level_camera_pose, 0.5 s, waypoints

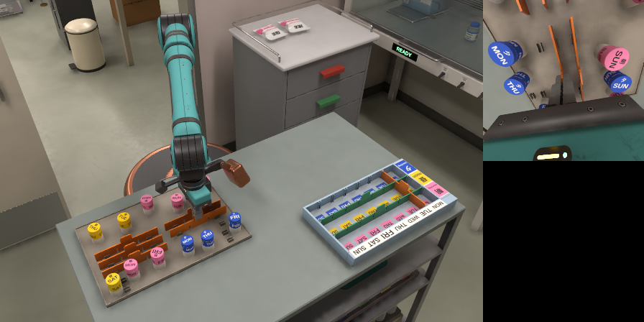R -142 933 855, 0 100 0, -52 0 86, 2. Base. Camera 1869, -1 65 76, 100 2 0
R465733464500600500448500586002 B500500500

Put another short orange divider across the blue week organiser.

R485718467500600500468500595000
